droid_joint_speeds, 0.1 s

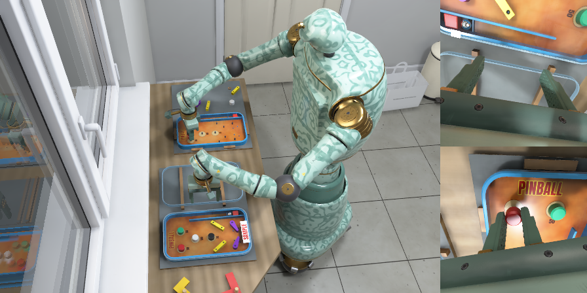R joints 65 19 -59 71 94 -117 73, 568 -147 51, 0 0 -100, 13 -99 0, 23. L joints 65 25 -49 73 99 -128 -19, 579 217 90, -1 0 -100, 99 -14 -1, 84. Torso joints 303. Base. Camera 735 1130 1425, -15 -65 -75, -97 23 0

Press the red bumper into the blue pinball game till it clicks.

[-0.06, -0.03, 0.00, -0.06, -0.12, 0.11, -0.09, 1.00, 0.00, 0.00, 0.00, 0.00, 0.00, 0.00, 0.00, 0.24, 0.000, 0.000, 0.000, 0.00]
